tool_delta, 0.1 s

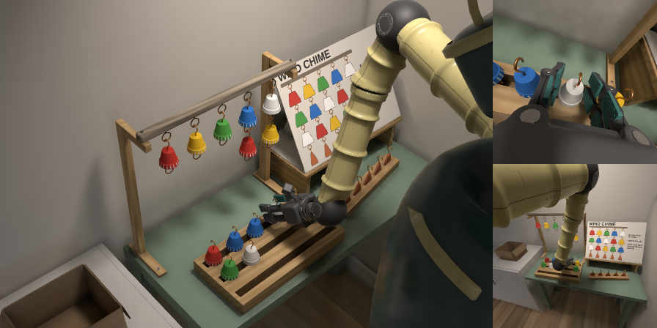R 84 1321 1332, -55 58 60, 74 0 68, 45. Camera 1403, 0 66 75, 100 -1 0

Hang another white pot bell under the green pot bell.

R527494482500500500491
